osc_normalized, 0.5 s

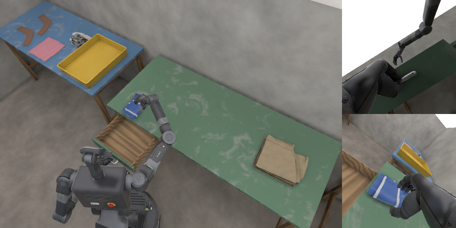R 687 -127 934, 10 15 -98, 55 81 18, 58, tips 15 10 124, 21 83 125, 4 83 125, -13 84 122, -27 86 109. L 330 91 714, 67 -66 -34, -25 24 -94, 0, tips 15 -39 123, 21 -49 125, 5 -45 122, -12 -47 121, -27 -48 108. Base. Camera -380 -519 2458, 55 8 -83, 6 -100 -6

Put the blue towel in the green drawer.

[0.122, 0.024, -0.160, 0.033, 0.006, 0.046, -0.20, 0.000, 0.000, 0.000, 0.000, 0.000, 0.000, 0.000, 0.000, 0.000, 0.000, 0.000, 0.000, 0.000, 0.000, 0.000, -0.031, 0.016, 0.000, 0.000, 0.000, 0.000, 1.00, 0.000, 0.000, 0.000, 0.000, 0.000, 0.000, 0.000, 0.000, 0.000, 0.000, 0.000, 0.000, 0.000, 0.000, 0.000, 0.000, 0.000, 0.000]
